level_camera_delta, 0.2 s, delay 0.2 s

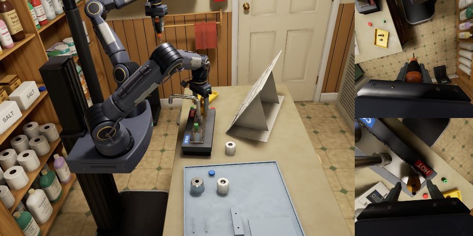R 40 760 1200, -1 100 -1, -59 0 81, 68. L -148 486 1565, 0 100 -1, -90 1 43, 29. Base. Camera 867, -6 57 82, 100 10 0

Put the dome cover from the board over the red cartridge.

R499414493500501500500 L500500500500500500471 B500500500
